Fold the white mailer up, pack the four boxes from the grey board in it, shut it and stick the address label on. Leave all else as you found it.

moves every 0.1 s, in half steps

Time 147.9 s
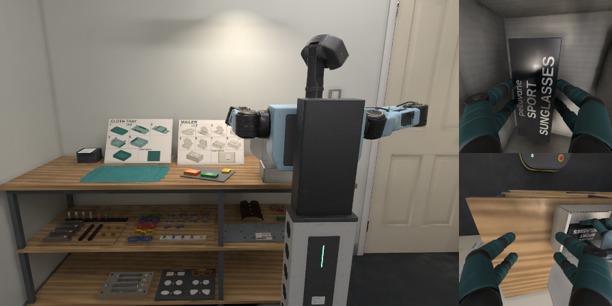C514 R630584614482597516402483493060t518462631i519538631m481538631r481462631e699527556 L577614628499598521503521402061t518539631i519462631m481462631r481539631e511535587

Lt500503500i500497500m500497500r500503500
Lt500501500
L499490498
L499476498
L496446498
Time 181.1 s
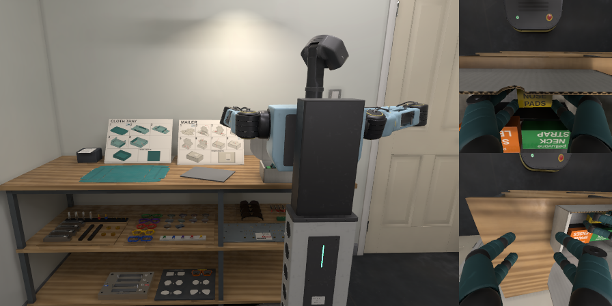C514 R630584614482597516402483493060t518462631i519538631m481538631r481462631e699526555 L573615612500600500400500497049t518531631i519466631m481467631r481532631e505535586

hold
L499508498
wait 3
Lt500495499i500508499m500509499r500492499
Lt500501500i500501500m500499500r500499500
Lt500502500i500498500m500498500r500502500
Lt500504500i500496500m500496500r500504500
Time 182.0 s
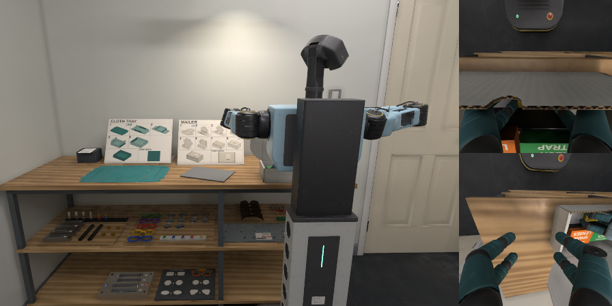C514 R630584614482597516402483493060t518462631i519538631m481538631r481462631e699526555 L573617612500600500400500497052t518533631i519464631m481465631r481534631e505537586

Lt500509500i500492500m500492500r500508500
Lt500509500i500492500r500508500
Lt500506500i500496500m500495500r500506500
Lm500499500r500502500
L499496498i500501500
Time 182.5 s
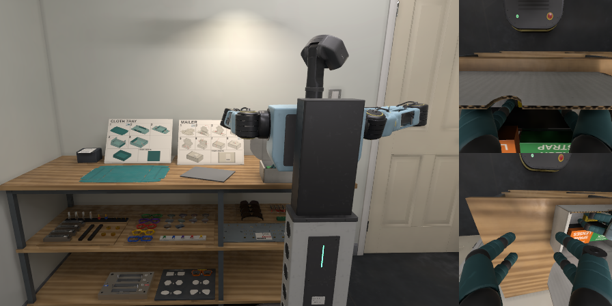C514 R630584614482597516402483493060t518462631i519538631m481538631r481462631e699526555 L573617612500600500400500497068t518542631i519457631m481458631r481541631e505537586

L499490498
L498488497
hold
hold
hold
L497498500
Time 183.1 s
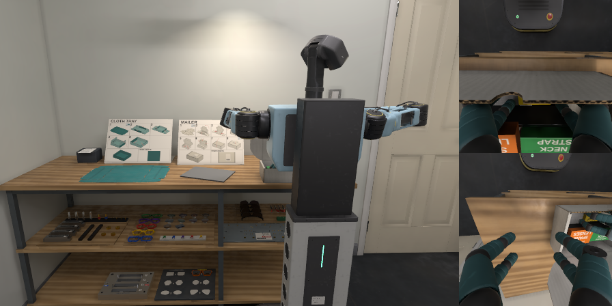C514 R630584614482597516402483493060t518462631i519538631m481538631r481462631e699526555 L573616612500600500400500497067t518542631i519458631m481459631r481541631e505536586

R499490498e500494503 L499490498e503490500
R499476498e500480503 L499476498e503476500
R498458497e500462503 L499460498e503460500
R498444497e498448501 L499446498e502448499
R498432497e498444501 L499434498e500442500
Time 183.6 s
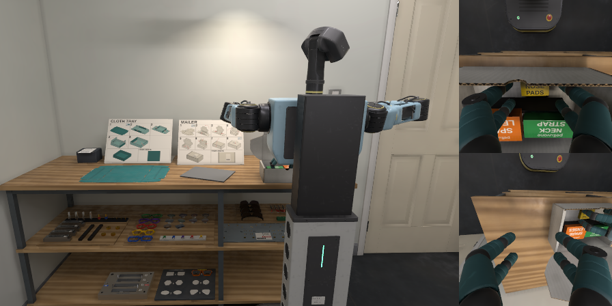C514 R630576614482597516402483493060t518462631i519538631m481538631r481462631e699521555 L573608612500600500400500497067t518542631i519458631m481459631r481541631e505530586

R498438497e498448501 L498438497e500446500
R499450498e500454503 L498448497e500454500
R499454498e498454504 L498454497e500456500
R499450498e500450503 L499452498e503452500
R499446498e500448503 L499448498e503450500
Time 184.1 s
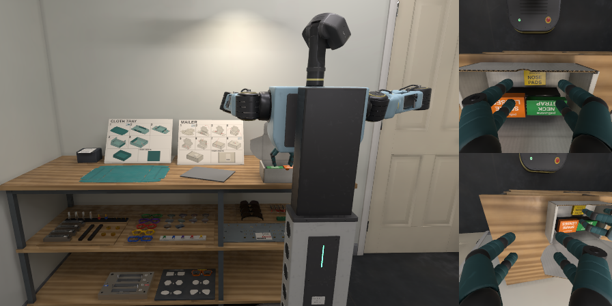C514 R630564614482597516402483493060t518462631i519538631m481538631r481462631e699510555 L573596612500600500400500497067t518542631i519458631m481459631r481541631e504518586

R498450497e500446503 L499450498e503450500
R498462497e498452504 L498460497e503456500
R498478497e498468504 Le504472502
hold
hold
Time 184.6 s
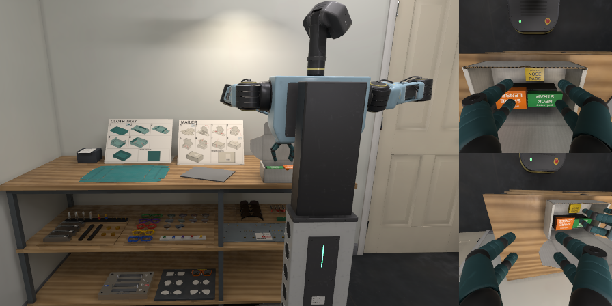C514 R630559614482597516402483493060t518462631i519538631m481538631r481462631e699501555 L573590612500600500400500497067t518542631i519458631m481459631r481541631e505510586

R497496500
L499496498
hold
Rt500504500i500496500m500496500r500504500 L497496500t500496500i500504500m500503500r500496500
R496498498500488497500t500512500i500488500m500488500r500512500 L488490501500512500500t500487500i500512500m500512500r500488500
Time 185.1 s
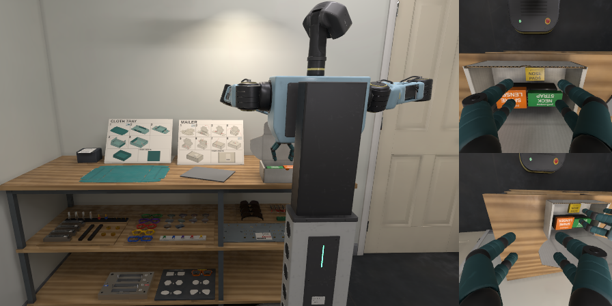C514 R630558614482597516402483493057t518464631i519537631m481537631r481463631e699501556 L573590612500600500400500498064t518540631i519459631m481460631r481540631e505510586

R494498502502474493500t500512500i500488500 L480480503500528500500i500512500r500488500
R492500503503464490500t500512500i500488500m500488500r500512500 L472472506501542502500t500488500i500512500m500512500r500488500
R492500506502462489500t500503499i500496499m500496499r500504499 L469470506501546502500t500489500i500512500m500512500r500488500
R492500506502460489500t500512497i500483495m500482495r500518495 L469470506501546502500t500498500i500504499m500504499r500496499
R492500506502460489500t500502500i500497500m500497500r500503500 L469470506501546502500t500498500i500502500m500503500r500498500
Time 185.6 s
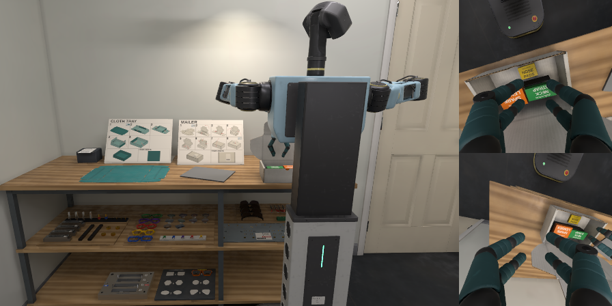C514 R629559615484598513406489469030t518477630i519523630m481523630r481477630e697500559 L567584614499600501403499526033t518524631i519474631m481475631r481525631e500507585

R492500503503460488500t500512497i500483495m500483495r500517495 L469470506501546502500t500499500i500503499m500503499r500497499
R492500503503460488500t500498501i500503502m500503502r500497502 L469470506501546502500t500493499i500510498m500510498r500491498
R491498504502460489500t500498501 L468470507501546502500t500499500i500502500m500502500r500498500e478478491
R492498506502460489500e484490522 L468470507502546503500t500496499i500506499m500506499r500494499
R490498507503460490500 L469470506502546503500t500500501i500499501m500499501r500501501
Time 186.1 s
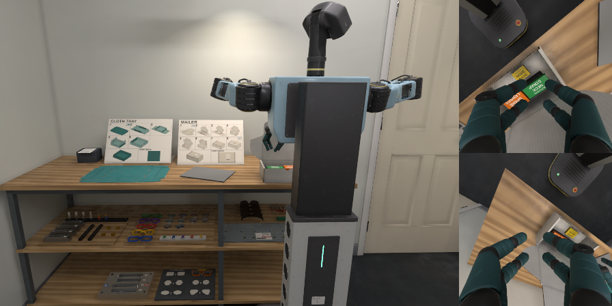C514 R628559617490599510422498438024t518479631i519520631m481520631r481481631e694499563 L560577616499600503421497561025t518521630i519480630m481480630r481520630e494503582

R490498507503460490500 L470468507501546502500t500497499i500504499m500504499r500497499
R490500507503460490500m500501500r500499500 L470470507501546502500t500501501i500499501m500498501r500501501
R489500508503460490500r500499500 L470470507501546502500r500501501
R488500511503460490500 L469470506501546502500m500498501
R488498514501458492500 L468470507501544502500
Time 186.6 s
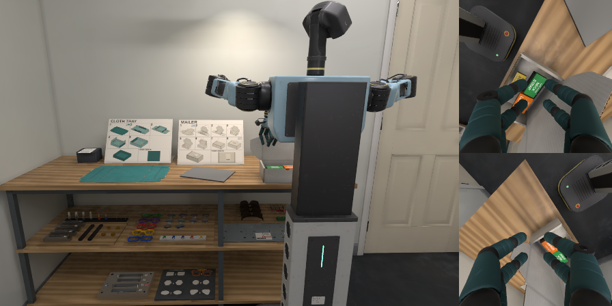C514 R626559619493599510442504418025t518479631i519521631m481521631r481479631e690498568 L554571618499600505445496583025t518521631i519480631m481479631r481521631e488500580

R487498520501458492500 L469470508501544502500
R485496524501458494500 L468468511501546502500
R481496532500460497500 L469468516501546502500
R477496540500460500500e467496532 L467468522500546500500
R474496555500460503500e457498540 L464466542499542496500
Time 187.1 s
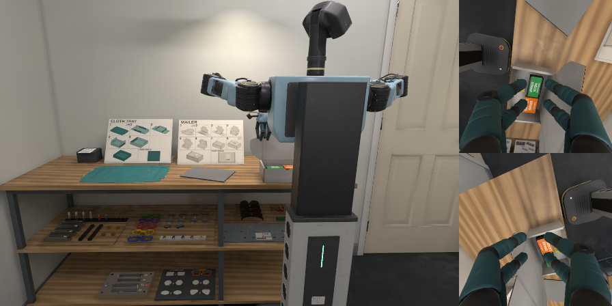C514 R622559627494600507475505403025t518479631i519521631m481521631r481479631e685498573 L546564622501600505481495598026t518521631i519479631m481479631r481521631e483498576

R467494570498460507500e448498544 L464462565497540490500
R464494582494460509500 L464466592495528484500
R463492588494462512500 L470470610493516480500
R472494566496472511500 L479482586495506484500e537506522
R485496534 L491490544e521504512
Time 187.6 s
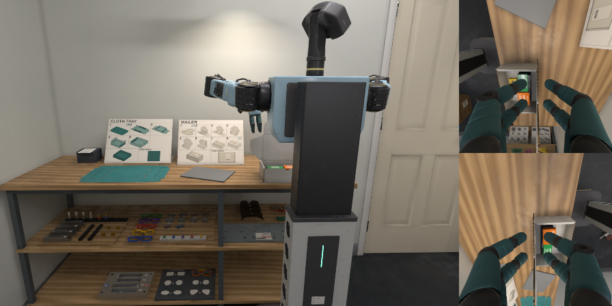C514 R614558643487599499501499400025t518479631i519521631m481521631r481479631e671499584 L540558640513599499498501600026t518521631i519479631m481479631r481521631e487500579

Le509500506
hold
L501498494
hold
hold
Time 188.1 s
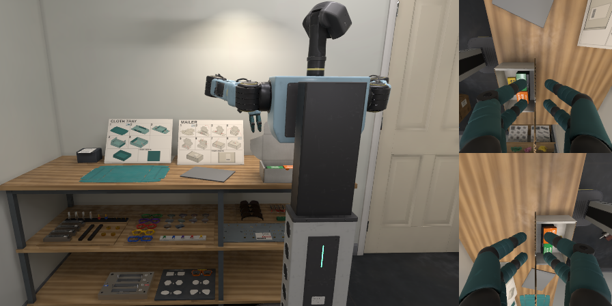C514 R614557644485599499503500400025t518479631i519521631m481521631r481479631e670499584 L539557642514599500497500600026t518521631i519479631m481479631r481521631e487499579

L498502501
R499500498 L500502500
hold
hold
hold
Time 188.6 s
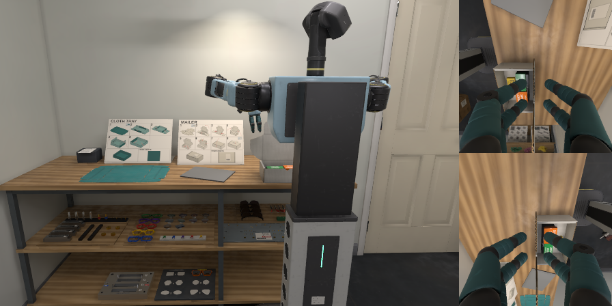C514 R614557644485599500503500400025t518479631i519521631m481521631r481479631e670499584 L539557642514599501497500600026t518521631i519479631m481479631r481521631e487500579

R500532497 L499530498
R500562497 L500562497500502500500
R500584497 L500584497499504498500
R500582497e494530505 L500584497
R499558496 L499558496500502500500
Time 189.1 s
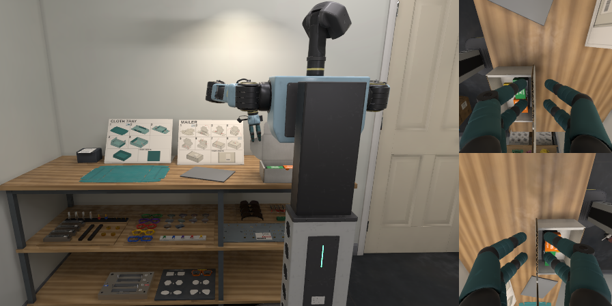C514 R614570644486599499503500400025t518479631i519521631m481521631r481479631e669505585 L540570642514599499499501600026t518521631i519479631m481479631r481521631e488506580

R501526494
hold
hold
hold
hold
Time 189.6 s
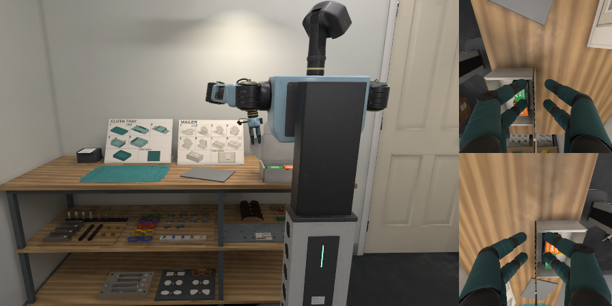C514 R614574644486599500503500400025t518479631i519521631m481521631r481479631e669506585 L540574642514599500499500600026t518521631i519479631m481479631r481521631e488507580

R499500498
L500498497
R499498496 L501496494
hold
hold
hold
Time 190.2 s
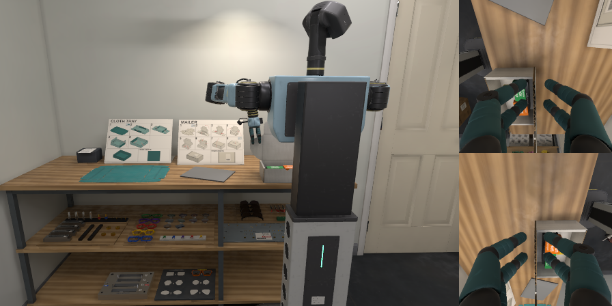C514 R614574644486599500503500400025t518479631i519521631m481521631r481479631e669506585 L540573642514599500499500600026t518521631i519479631m481479631r481521631e488507580

Rt500505500i500496500m500495500r500505500 Lt500494500i500505500m500505500r500495500
hold
Ri500496500r500505500 Lt500494500i500505500m500505500r500495500
Rt500505500i500496500m500495500r500505500 Lt500494500i500505500m500505500r500495500
Rt500505500i500496500m500495500r500505500 Lt500494500i500505500m500505500r500495500
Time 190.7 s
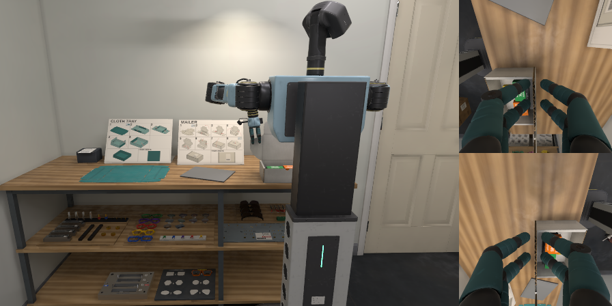C514 R614574644486599500503500400016t518484631i519517631m481516631r481484631e669506585 L540574642514599500499501600014t518515631i519484631m481484631r481516631e488507580

Ri500496500r500505500 Lt500494500i500505500m500505500r500495500
Rt500505500i500496500m500495500r500505500 Lt500494500i500505500m500505500r500495500
Rt500505500i500496500m500495500r500505500 Lt500494500i500505500m500505500r500495500
Rt500505500i500496500m500495500r500505500 Lt500495500i500505500m500505500r500495500
Rt500505500i500496500m500495500r500505500 Lt500499500i500501500m500505500r500495500
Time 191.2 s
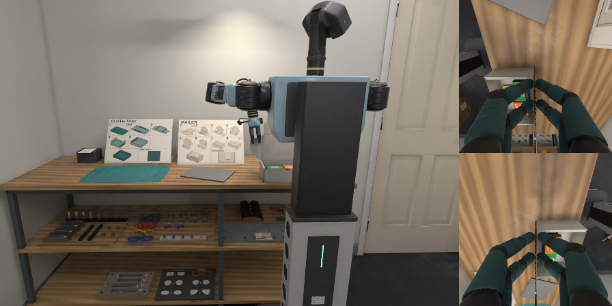C514 R614574644486599500503500400002t518492631i519510631m481509631r481492631e669506585 L540573642514599500499500600000t518507632i519490632m481491632r481508631e488507580

Rt500501500i500496500m500499500r500505500 Lt500496498i500505498m500504498r500496498
Rt500499500i500498500m500500499r500500499 Lt500490495i500513494m500512494r500489494
Rt500506498i500492497m500491496r500509496 Lt500485492i500521489m500520489r500481489
Rt500512494i500485492m500482491r500517491 Lt500485491i500523487m500522487r500480488
Rt500516491i500479488m500477487r500523487 Lt500485492m500521488
Rt500514492m500478488 Lr500481489
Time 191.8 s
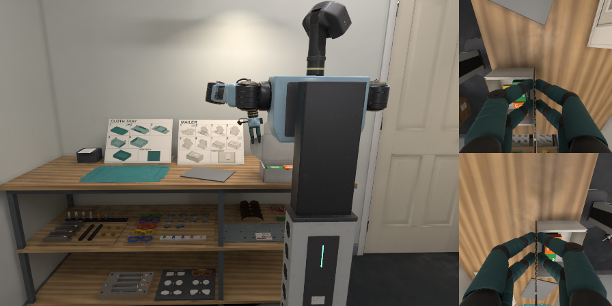C514 R614574644485599499503500400000t518495630i519508630m481507631r481494631e669506585 L540574642514599500499501600000t518505631i519492631m481493631r481506630e488507580

R499498496500504500500r500521488 L499498496500498500500t500486493
R499498488502516499500 L500498490502484499500
R500498483503530500500 L500498483504470499500
R498498477504540499500e512500493 L500498477504460499500e480488490
R498498477506544501500e519494488 L502498476504456499500
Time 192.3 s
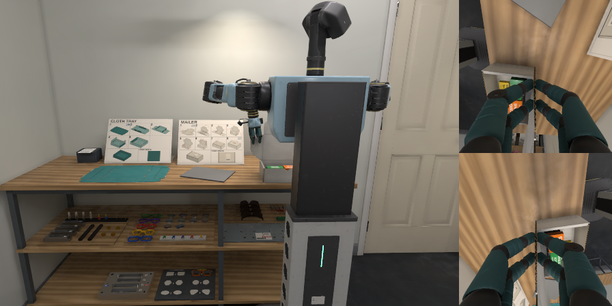C514 R614574641486599504484502401000t518494630i519508630m481507631r481494631e672505583 L540574639514599504481498598000t518505631i519492631m481493631r481506630e485506578

R498500477506544501500e514494492 L505498476504456499500
R496500478504544502500e514490489 L506498478504456499500
R493500478504544502500 L506500478503456498500
R492500479504544502500 L506500478503454498500
R492500479504544502500 L507500480505454496500
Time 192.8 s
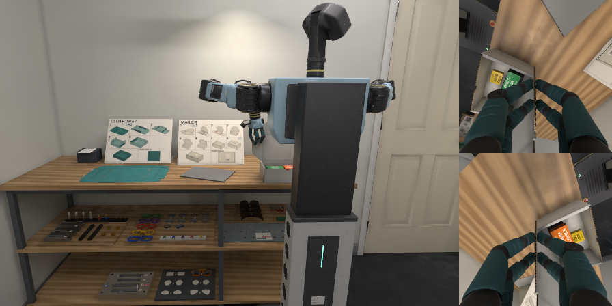C514 R613574637487598513452505412000t518494630i519507630m481508631r481494631e676503581 L541574635511599512449495586000t518505631i519492631m481493631r481506630e481504575

R492502479504544502500 L509502478505456496500
R490502480504544505500 L510502480505456496500
R488500481504544505500 L511500482505456496500e500492500
R490502483504544505500 L511500482505456496500e500490500
R487502482505542504500 L512502483506456495500
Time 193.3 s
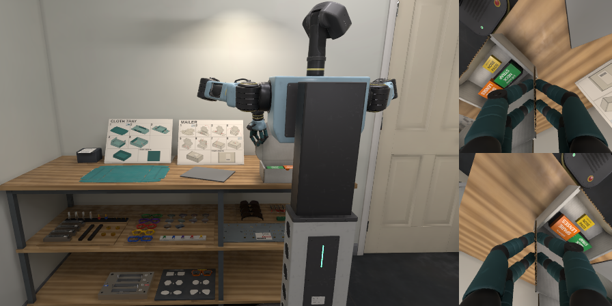C514 R611574633490598520425506434000t518494630i519507630m481508631r481494631e677502580 L543574631508598519423494563000t518505631i519492630m481493631r481506630e480503574

R487504480506542505500 L513504480508456494500
R487504480509542506500 L514504479510456493500
R486506478512542506500 L514504479512456493500
R486506478513542508500 L514506479512458493500
R484506479513542508500 L514508479514458492500
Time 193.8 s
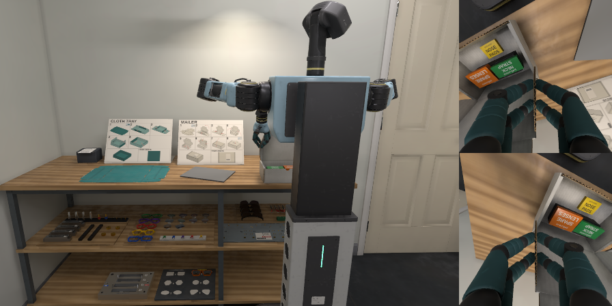C514 R608576629494595530408506462000t518494630i519507630m481507631r481494631e677502580 L546575627504595530406494533000t518505631i519492630m481493631r481506630e480503574

R486508481513542510500 L516508481514458492500
R484508482513540510500 L516508481514458489500
R485508484513540510500 L515508484514460489500e510506507
R486508485513540510500 L516508485514460489500
R486510485516538511500 L514510485516462488500
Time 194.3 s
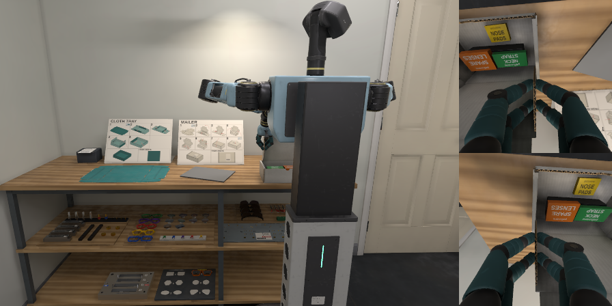C514 R605577626498592540400502490000t518494630i519507630m481507631r481494631e676505581 L549577624500592539400498504000t518505631i519492630m481493631r481506630e481504575

R490516477524528509500 L512516479523472490500
R496524471532516506500 L506524471534482495500
R499532466540506503500 L503530468540492497500
R499536466543502500500e497536502 L501536464544498499500i500521488r500482490
R500538467546500501500e488544504 L500540467546500501500
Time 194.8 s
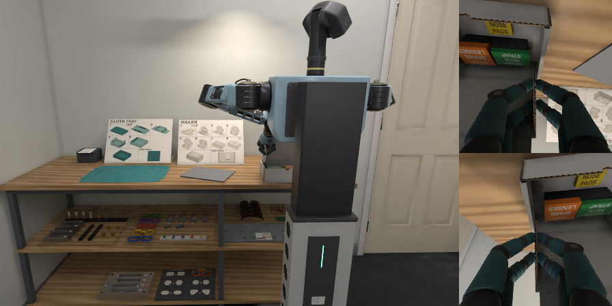C514 R604583620500577564400497503000t518494630i519507630m481507631r481494631e675511581 L551583618497577563400504491000t518505631i519492630m481493631r481506630e482510576

R500540470546498501500e481552504 L499540468546500501500
R501542472543496498500e481554504 L498542471544504505500
R502542473541494494500 L496542475543508508500
R505542476541492492500e476564498 L496544478543510510500
R504540479538490491500e482568489 L496542481540508510500e521568492
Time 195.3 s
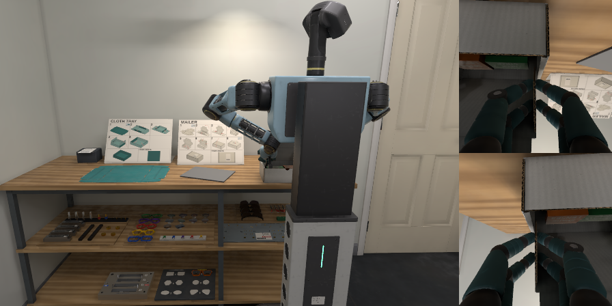C514 R605592615498551586400499498000t518494630i519508630m481507631r481494631e670523582 L550591614497552585400501496000t518505631i519492630m481493631r481506630e487522577

R504528485527494492500 L496530485528506507500e512554489
hold
R499504496504498499500
hold
hold
